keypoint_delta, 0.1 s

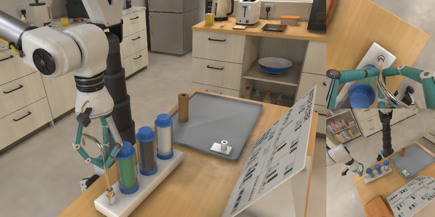R -158 432 521, 1 100 0, -86 1 51, 4, tips 0 -8 197, 7 6 195, -5 5 194. Base. Camera 609, -2 48 88, 100 3 0

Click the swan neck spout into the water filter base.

R500505499505500497491499505t500516494i481486491m517488491 B500500500
